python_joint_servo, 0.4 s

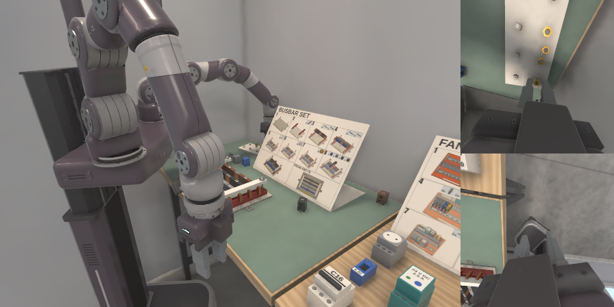R joints 45 11 48 96 0 25 -5, 294 -422 989, 0 0 -100, -64 -77 0, 36. L joints 23 71 6 56 0 47 106, 554 399 908, 0 0 -100, 78 63 0, 19. Torso joints 814. Base. Camera 341 -788 1361, 1 93 -38, 100 -3 -6
right.servo_j([0.788, 0.198, 0.831, 1.684, 0.003, 0.430, -0.095])
right.gripper.move(0.036)
left.servo_j([0.403, 1.240, 0.100, 0.976, -0.003, 0.823, 1.848])
left.gripper.move(0.019)
torso.move(0.814)
base.move(0.000, 0.000, 0.000)

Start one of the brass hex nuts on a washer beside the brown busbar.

left.servo_j([0.402, 1.268, 0.101, 0.956, -0.003, 0.813, 1.844])
